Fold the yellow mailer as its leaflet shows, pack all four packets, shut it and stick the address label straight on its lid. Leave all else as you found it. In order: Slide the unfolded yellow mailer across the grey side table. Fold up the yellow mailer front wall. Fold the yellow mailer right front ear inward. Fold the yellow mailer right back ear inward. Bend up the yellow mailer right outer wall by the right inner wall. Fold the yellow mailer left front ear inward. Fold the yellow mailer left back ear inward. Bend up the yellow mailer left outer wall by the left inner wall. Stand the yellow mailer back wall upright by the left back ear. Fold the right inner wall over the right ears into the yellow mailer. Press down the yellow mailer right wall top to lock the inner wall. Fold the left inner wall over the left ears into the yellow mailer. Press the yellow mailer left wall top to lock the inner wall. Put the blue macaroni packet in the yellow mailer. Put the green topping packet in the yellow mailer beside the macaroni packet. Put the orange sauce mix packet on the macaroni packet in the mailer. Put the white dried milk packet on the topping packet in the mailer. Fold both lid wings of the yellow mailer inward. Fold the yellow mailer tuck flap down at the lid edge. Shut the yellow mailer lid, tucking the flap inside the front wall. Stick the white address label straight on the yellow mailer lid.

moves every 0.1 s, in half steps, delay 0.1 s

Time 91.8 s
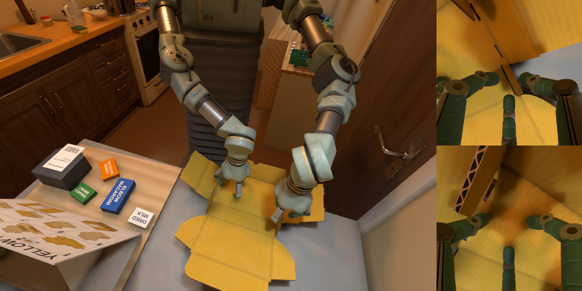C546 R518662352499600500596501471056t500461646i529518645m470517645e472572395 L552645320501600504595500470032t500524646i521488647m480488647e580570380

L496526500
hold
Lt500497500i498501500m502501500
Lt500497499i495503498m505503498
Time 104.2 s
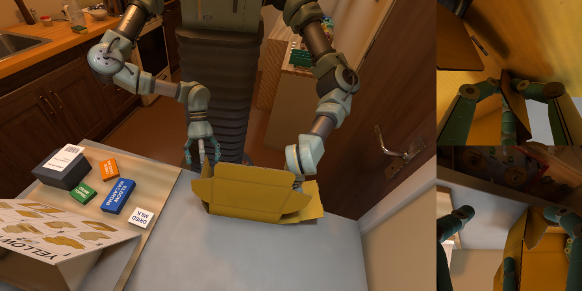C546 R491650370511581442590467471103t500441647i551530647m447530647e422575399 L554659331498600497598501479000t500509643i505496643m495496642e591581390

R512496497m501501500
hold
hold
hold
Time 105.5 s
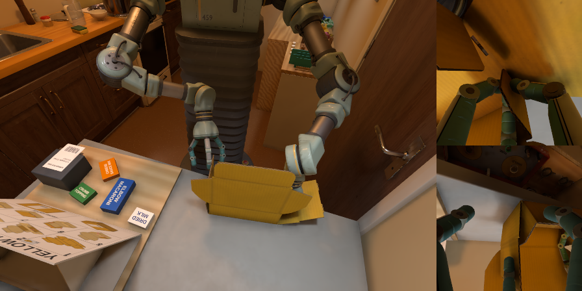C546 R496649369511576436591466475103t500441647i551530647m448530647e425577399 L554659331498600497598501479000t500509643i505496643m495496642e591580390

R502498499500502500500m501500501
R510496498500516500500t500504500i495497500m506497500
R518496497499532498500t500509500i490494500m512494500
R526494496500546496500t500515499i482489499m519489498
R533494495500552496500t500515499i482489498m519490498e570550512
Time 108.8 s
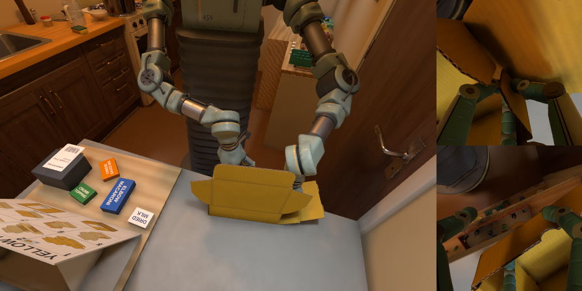C546 R520656365520598506531500405094t500444647i550528646m454527647e452590403 L554660331498600498598501479000t500509643i505495643m495496642e591580390

hold
hold
Rm495499500 L503518507506500498500
R492502501500494504500i497502500
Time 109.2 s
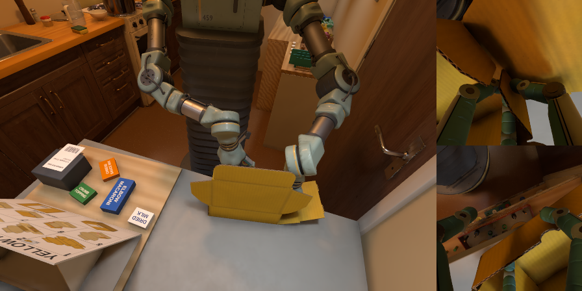C546 R520656365520598506531500405094t500444647i547527646m452528646e452590403 L554660331498600498598501479000t500509643i505495643m495496642e591580390

R484502504497480508500
R479504506496464512500m496498500
R476504510493454516500i499501501
R475504512493450516500i502499500
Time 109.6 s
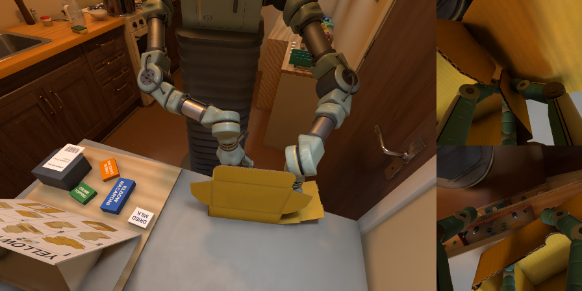C546 R519656365517598507538500408093t500444647i545529646m451527647e452590403 L554660331498600498598501479000t500509643i505495643m495496642e591580389

R477504512493448516500i503499500
R477504512493446516500i503499500m497500500
R475504508493446516500
R475504508495446513500t500502500i498498500m502499500
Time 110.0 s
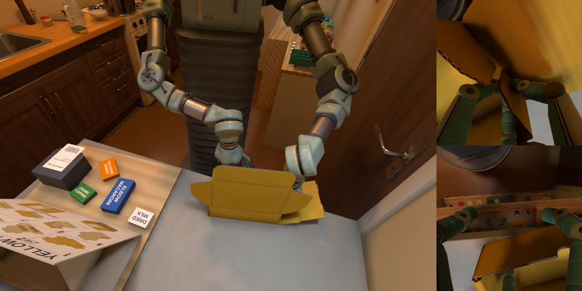C546 R515657367506600506564501423094t500444647i547528647m452527647e453588402 L554660331498600498598501480000t500509643i505495643m495496642e591580389

R476504504496446510500t500506500i492495500m507497500
R475502502496446506500t500509499i487492499m512494499
R474502500497446503500t500512499i484491498m516490498
R475500497497444503500t500499500i504502500m498500500
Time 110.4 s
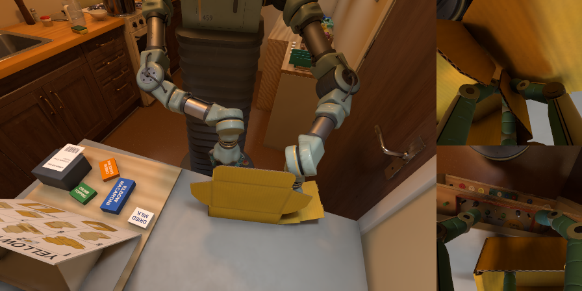C546 R511658368500600504583503444077t500452646i538522646m460525646e452588402 L554660331498600498598501480000t500509643i505495643m495496642e591580389

R475500497497444503500m492502501
R476500495497444503500t500495501i509505501
R475502493496446502500m492501500
R477500490498446501500t500502500i499500500m497498500
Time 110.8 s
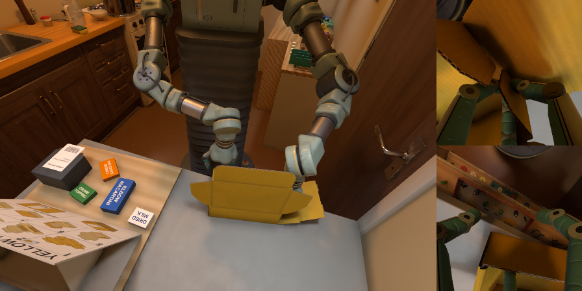C546 R507658367497600502596503471084t500450647i543525647m457527647e450588401 L554660331498600498598501480000t500509643i505495643m495496642e591580389

R478500489499444503500m498497500
R481498486502444504500t500504500i497498500m503497500
R483498485502444504500m504497500
R484498483503446503500t500504500i497498500m504497500
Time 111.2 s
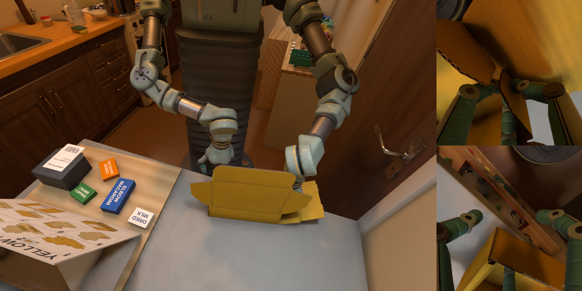C546 R504658365496600500600504499081t500453647i541524647m456526647e448587401 L554660331498600498598501480000t500509643i505495643m495496642e591580389

R487498484503446503500t500501500i499499500m501499500
R487498484504444505500t500506499i493496499m507495499
R489498483504444505500t500505499i493496499
R491498482505444507500t500506499i492496499m508495499
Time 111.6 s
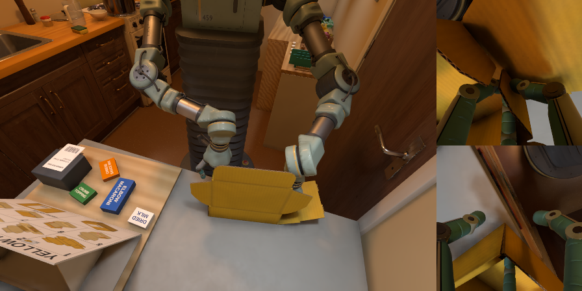C546 R502658363494600501597505524075t500456647i539522647m459525646e448586400 L554660331498600498598501480000t500509643i505495643m495496642e591580389

R492496481507444506500
R494496481507444506500t500505499i495497499m508495499
R496496480507446506500t500505499i495497499m508495499
R497498482505446507500t500505500
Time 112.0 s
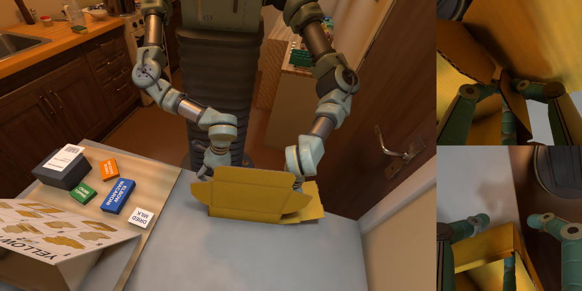C546 R501658359491600502584507555059t500463645i530518645m464522646e451584399 L554660331498600498598501480000t500509643i505495643m495496642e591580389

R499498483506446508500t500504500i496498500m507495499
R501498482507448508500t500504500i497498500m506495499
R502500484507450508500t500504500i497498500m506495499
R501500487507458506500i497498500m506495499
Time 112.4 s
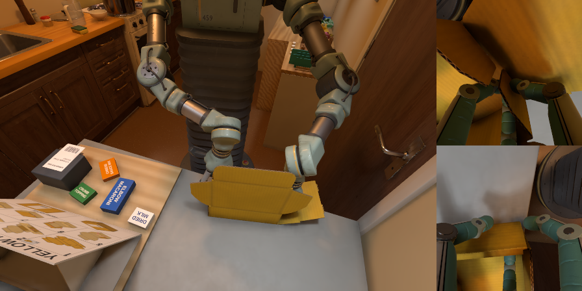C546 R501658357487599502565507576049t500468645i526515645m469519646e455583398 L554660331498600498598501480000t500509643i505495643m495496642e591580389

R499502492505470507500t500503500i497498499m506495499
R498502496503484507500t500503500i497498500m506496500
R497504499501494508500t500503500i497498500
R498504501499500509500t500503500m505496499
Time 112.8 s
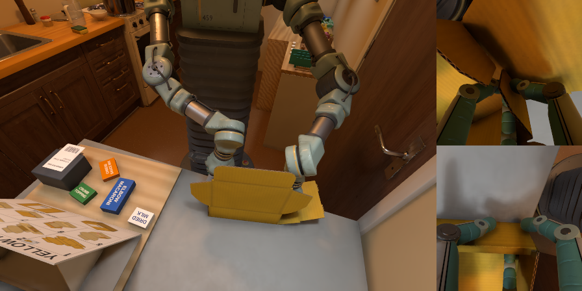C546 R501658355483599502552507585042t500472645i523513645m472517645e459582398 L554660331498600498598501480000t500509643i505495643m495496642e591580389

R499504503499502509500t500504500i497498500m506495499
R497504503499504509500
R497502503500504506500t500504499i497499499
R495502504500502506500i498499499m505496498
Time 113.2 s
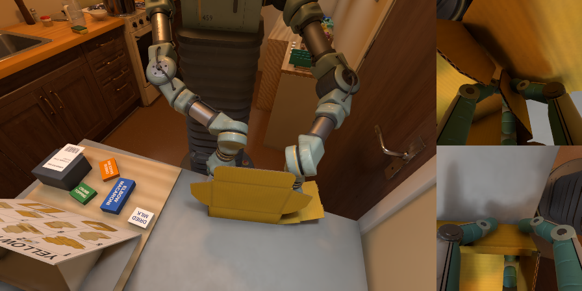C546 R501659355479598502553510584036t500474646i520511645m475516646e462581398 L554660331498600498598501480000t500509643i505495643m495496642e591580389

hold
R494502502
R494502502502500504500
hold
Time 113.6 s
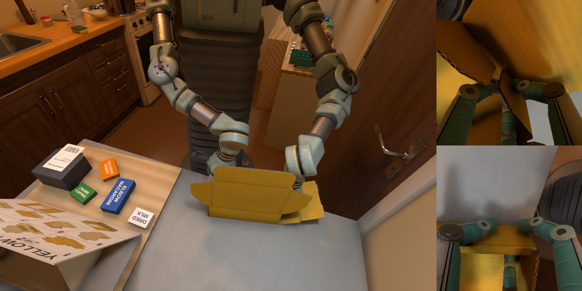C546 R501659355477597502553510584035t500475645i519511644m475516645e463581398 L554660331498600498598501479000t500509643i505495643m495496642e591580389

hold
hold
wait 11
R494502502498500496500
R493502503499500492500
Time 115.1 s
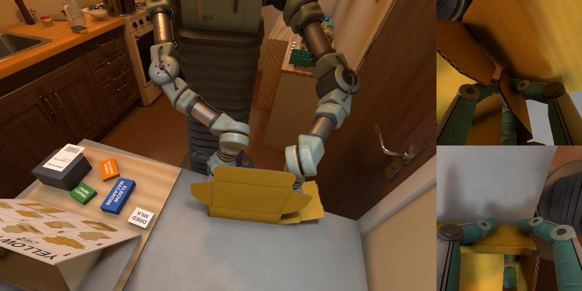C546 R501659355477597503553510584035t500475645i519511644m475516645e464581398 L554660331498600498598501479000t500509643i505495643m495496642e591580389

R493500503497500488500
R493500503498500486500
R494500502498500486500m506496499
R494498502498500484500
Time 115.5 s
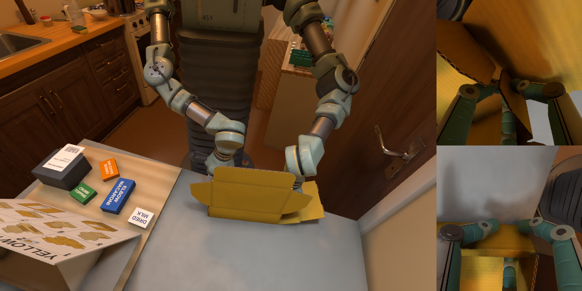C546 R501659356483598502554508584033t500476645i518510644m475515645e460582398 L554660331498600499598501480000t500509643i505495643m495496642e591580389

R494498502498500484500
R494498502498500484500
Rt500502500i499500500
Rm506496498
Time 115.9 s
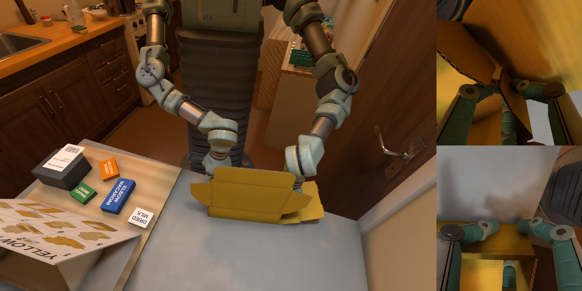C546 R501659356491600501554504584033t500477645i518510644m475515646e454583399 L554660331498600499598501480000t500509643i505495643m495496642e591580389

Rt500502500i498499500
Rt500502500m507496498
hold
Rt500503499i497499499m509495498
Rt500504499i496498499m510494497
Rt500505498i495497498m511494496
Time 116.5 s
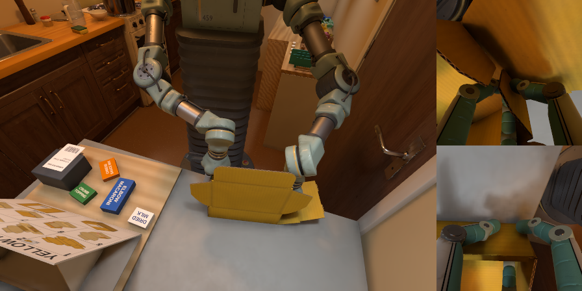C546 R500659356493600500554504584031t500478645i517509644m475514646e452584399 L554660331498600499598501480000t500509643i505495643m495496642e591580389

Rt500506498i494497498m512493496
Ri494497497m513493495
Rt500507498i493497497m514492495
R500498500502500510500t500507497i493497497m515491494
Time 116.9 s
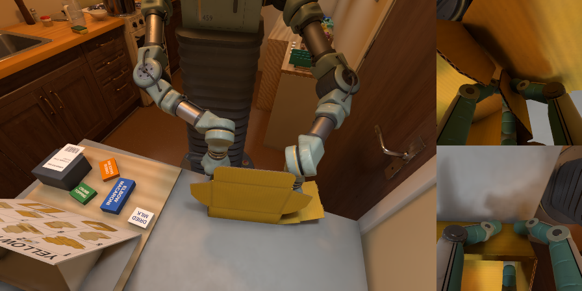C546 R500659356493600500554504584027t500480645i515507643m476514646e452584399 L554660331498600499598501480000t500509643i505495643m495496642e591580389

R501500502503500518500t500508496i492497496m516491493
R503502501502500527500t500508496i491497496m517490493
R503502501504500531500t500509496i491497495m518490492
R503504501504500535500i489496495m519489492
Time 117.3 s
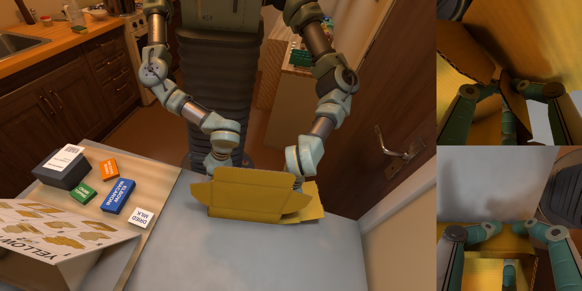C546 R501659356487599502554506584025t500481645i514505643m476514646e456583398 L554660331498600499598501480000t500509643i505495643m495496642e591580389

R503506501503500533500t500511495i488496494m520489492
R498506501502498521500t500512494i487496493m521488491
R496504502500498504500m521488491
R497502503499498492500t500512494i487496493m519488491
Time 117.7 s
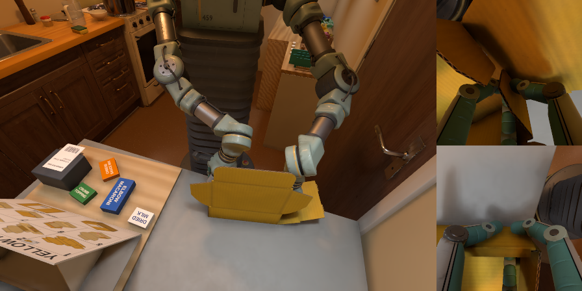C546 R500659355472596503554513583019t500482644i512503642m481512644e467581399 L554660331498600499598501480000t500509643i505495643m495496642e591580389

R497498503498498484500t500511495i488497493m517489491
R499496503498498479500t500512495i486496493m518488490
R499494503496498476500t500512495i487496493m517489490
R501494502498498475500t500512495i486495493m518489490
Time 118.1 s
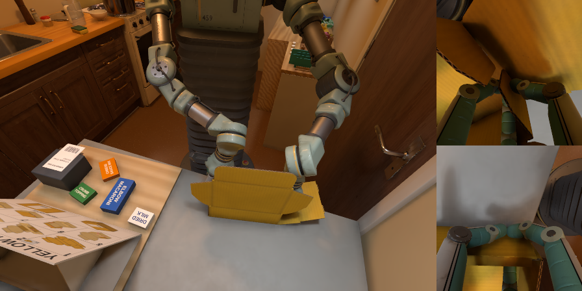C546 R500660356480598502554509584007t500488642i507501639m487509642e462582398 L554660331498600498598501479000t500509643i505495643m495496642e591580389

R501492502498500475500t500512494i486495492m519488489
R501494502498500475500t500512493i486495491m520487487
R498494501498500475500t500513492i485495489m520487485
R498494501498500475500m521487485
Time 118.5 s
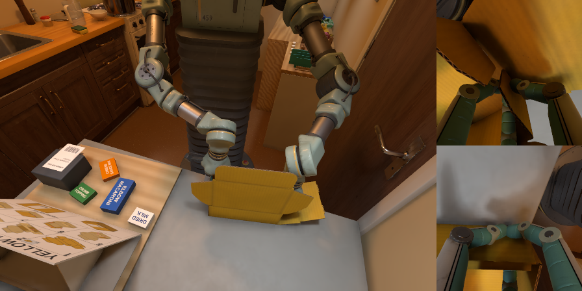C546 R500659356492600501555503584005t500490642i506500640m488508643e453584399 L554660331498600498598501479000t500509643i505495643m495496642e591580389

R498494501496500476500
R500494500497500482500
hold
hold
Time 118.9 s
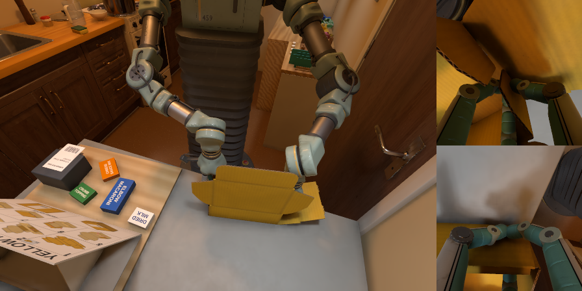C546 R500659356504600500555498584004t500490642i506500639m487509644e446586400 L554660331498600498598501479000t500509643i505495643m495496642e591580390

hold
hold
R503496501 L501508508
R503494501 L500498506
R503494503500502500500 L499496503506502498500
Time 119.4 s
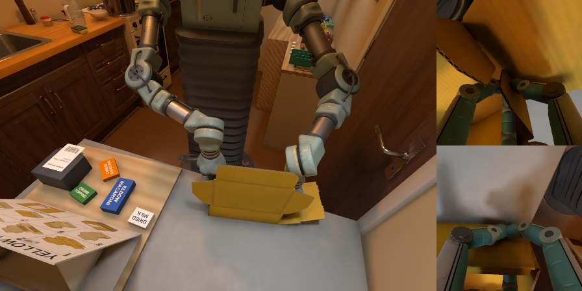C546 R500659356505600499555498584004t500490642i506500639m487509644e445586401 L554660331498600498598501479000t500509643i505495643m495496642e591580390

R504494505500504500500 L497494499504506498500
R507494508500512500500 L492494490504512498500
R508494510500518500500e503494497 L488496481502518499500
R509496511499522498500 L483498475501524497500
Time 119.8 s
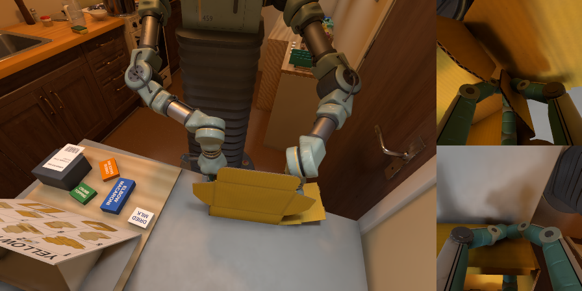C546 R501658356505600499557498582004t500490642i506500639m487509644e444586401 L554659330499600500597501476000t500509643i505495643m495496642e591579389

R507496512499524498500 L481498469499526498500
R507498512499526498500 L480498467500526500500
R509498511500524500500 L483500468500526500500t500484490i481513484m519512484
R508498510500518500500 L488498477t500485491i483512486m518511486
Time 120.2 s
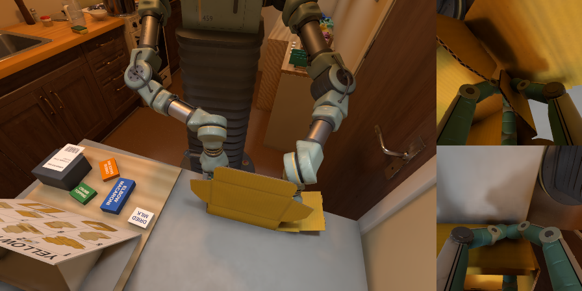C546 R502658357505600499566498575004t500490642i506500639m487509644e444586400 L552659326499600500594501466000t500509643i505495643m495496642e585578385

R505498507 Lt500488494i486510490m514509490
R502500504 Lt500492496i491507494m509506494
Lt500495498i494505497m506504497
R499502503 Lt500498499i498502499m502501499
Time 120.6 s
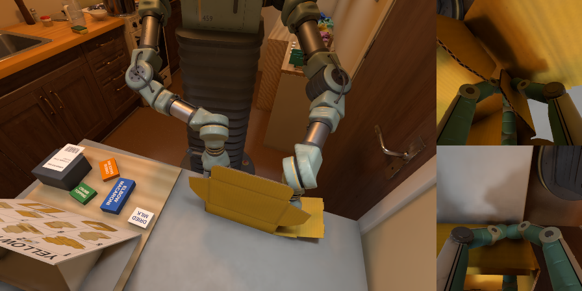C546 R503659358505600498572498570004t500490642i506500639m487509644e445586401 L551659323499600501591501458000t500510644i505495643m495496643e580577384

Rt500511494i487496492m519487486 Lt500500499i500500499m500500499
R499502503t500509495i489497493m517488488 Lt500501499i501499499m499500499
Rt500508496i490498495m516489489 Lt500499499i499500499m501501499
R499500503t500507496i491498495m515490490 Lt500500499i500500499m500500499
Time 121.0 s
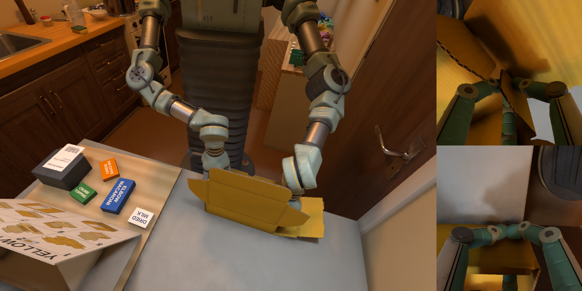C546 R503659358505600498572498569004t500490642i506500639m487509644e445586401 L550659323499600500591501458003t500512644i506494643m493495643e580577383

Rt500506497i492499496m514491491 Lt500506501i506497501m495497501
Ri493499496m513491491 Lt500511502i510496502m491495502
Rt500505497i493500497m512491492 Lt500511503i511496503m490495503
Ri494500497m512492492 Lt500505501i508497502m493496502
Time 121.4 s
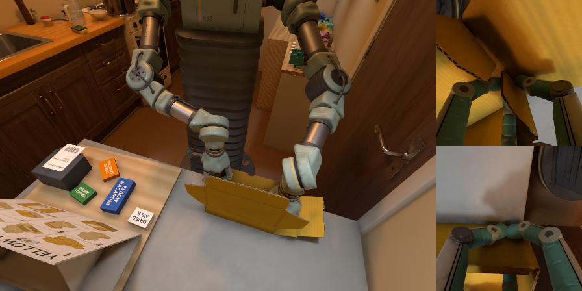C546 R503660358505600498572498570005t500490642i506500639m487509644e445587401 L551659323499600501591501458018t500519645i513491644m487492644e580577383

Rt500503499i497501500m509493495 L499490503t500503501i506497502m493496502
Rt500501500i500503501m506495496 L499464503i504498501
Ri499503501 L497430503t500504501i505497501m493496501
L497404503
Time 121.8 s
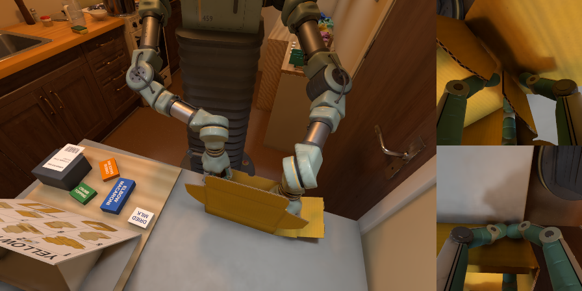C546 R503660358505600498572498570006t500489643i507501640m487509644e445587401 L551657323499600501591501459032t500524646i520488646m480488647e580577383

Rt500503499i497501500m508494496 L492394506500502500500t500504500i504498500
L483402511500504500500t500503500m498499500
L470416517501510502500t500503500i503498500m498499500
Rt500502500i498502500m507495496 L453438522501522508500
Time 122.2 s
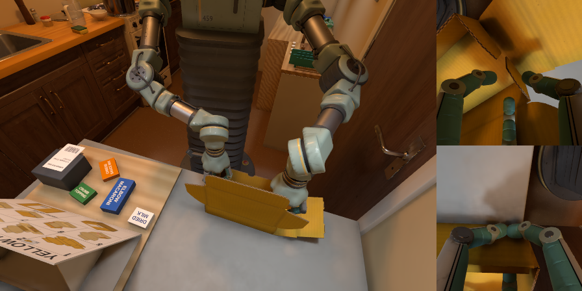C546 R503660358505600498572498570006t500489643i506501641m486509645e445587401 L549643323499600500591501458041t500528647i524486647m475485647e587570382

Rt500501500i499502501m506495497 L438458528501534513500t500503500i502499500m498499500
Ri500503501m505496497 L421476534501544517500t500502500
Rt500500501i501503501 L408490540501550517500t500502500i502499500m498499500
Rt500499500i501503501m504497498 L399498543501552519500
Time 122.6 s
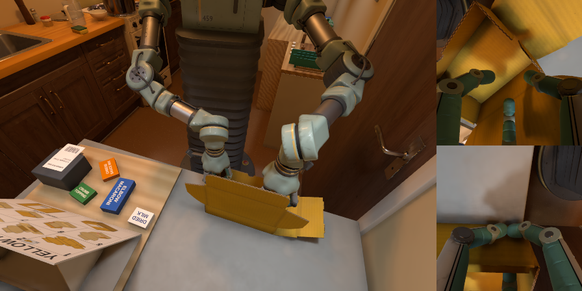C546 R503660358505600498572498570007t500489643i507502642m486509645e445587401 L540637327493600501582506443046t500531647i526485647m473484647e588567381

Rt500499501i502503502m503497499 L397504544501552519500t500502500i503498500m498499500
Rt500499501i502503502m502498499 L396506542501552519500i502499500
Ri500502501m503497498 L400510541501550517500
Rt500501500 L407516536499538513500
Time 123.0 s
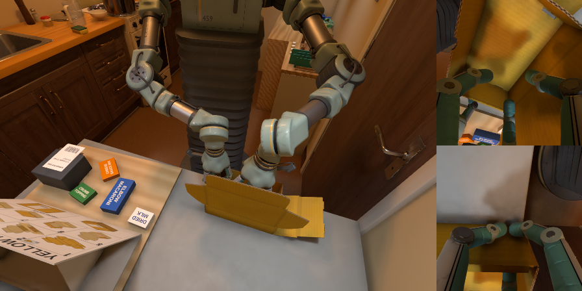C546 R503660358505600498572498570010t500488645i509504643m485509645e445587401 L525638333485599505563513423051t500533647i529483647m471483647e584569381

Ri500501501m503498499 L411522532499526509500
Rt500500501i501502501m502499499 L417528525
L427530521
L448524515
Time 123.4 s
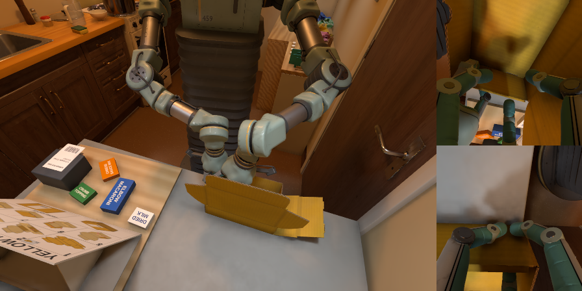C546 R503660358505600498572498570011t500488645i510505644m485509645e445587401 L512641337481598507551516415051t500533647i529483647m471483647e576572380

Ri500501501m502499500
Rt500499500i501501501m501499500
hold
Ri501501501m501499500
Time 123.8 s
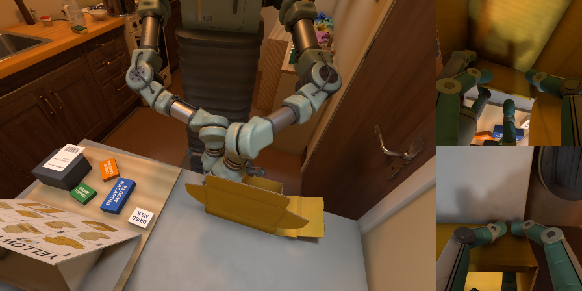C546 R503660358505600498572498570012t500487646i511506645m485509646e445587401 L506644338481598507550516415051t500533647i529483647m471483647e571574380

Rt500499501 L499496503
Ri501501501m501500500
hold
R497496503t500499500i501501500m500500499
L500494504
R498496505
hold
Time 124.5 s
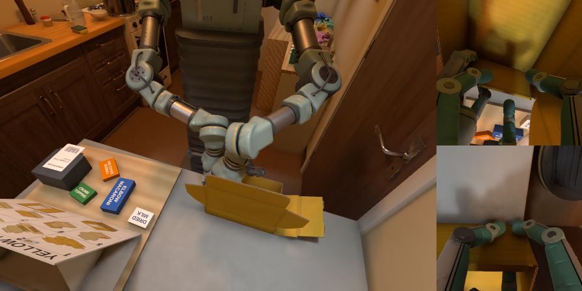C546 R503660358505600498572498570015t500486646i512507646m484509646e445587401 L506644338481598507550516415051t500533647i529483647m471483647e571574380

Rt500499500i501501500
Rm500500501
Rm501500500
Rt500501499i499499499m502499499
Rt500502499i498498499m503498499 L499500503
Rt500503499i497498499m503498499 L501504502500498500500
